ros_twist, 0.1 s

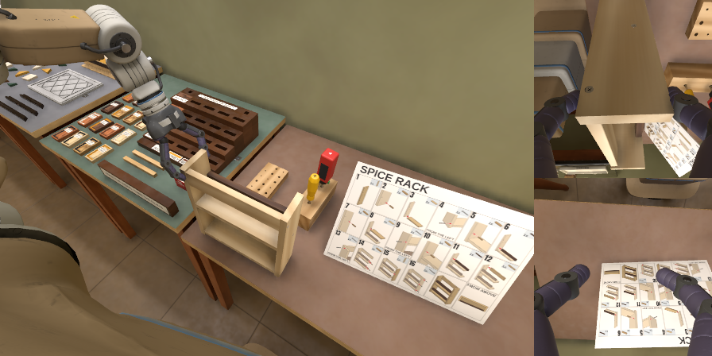R 325 -260 416, 0 0 -100, 0 100 0, 62, tips 0 -40 146, 0 39 146. L 374 429 290, 1 -42 -91, 100 1 0, 72, tips 0 46 146, 0 -43 147. Base. Camera 84 43 738, 57 34 -74, 52 -86 0

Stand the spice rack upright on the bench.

right_twist: {linear: {x: 0.000, y: 0.000, z: 0.000}, angular: {x: 0.00, y: 0.00, z: 0.00}}
right_gripper: {position: 0.062}
right_thumb: {thumb_x: 0.000, thumb_y: 0.000, thumb_z: 0.000}
right_index: {index_x: 0.000, index_y: 0.000, index_z: 0.000}
left_twist: {linear: {x: 0.000, y: 0.015, z: -0.017}, angular: {x: -0.01, y: 0.02, z: 0.03}}
left_gripper: {position: 0.058}
left_thumb: {thumb_x: 0.000, thumb_y: 0.000, thumb_z: 0.000}
left_index: {index_x: 0.000, index_y: 0.000, index_z: 0.000}
cmd_vel: {linear: {x: 0.000, y: 0.000}, angular: {z: 0.00}}
